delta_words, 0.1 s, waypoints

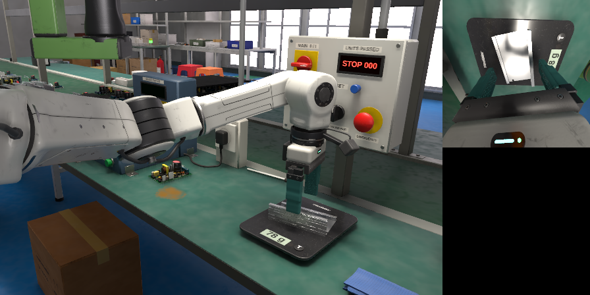R 175 344 700, 0 100 0, -54 0 -84, 90. Camera 415, 0 32 95, 100 -1 0

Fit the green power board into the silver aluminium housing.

R left 19 up 25 away 19 tipnear 1 ccw 5 tipright 2
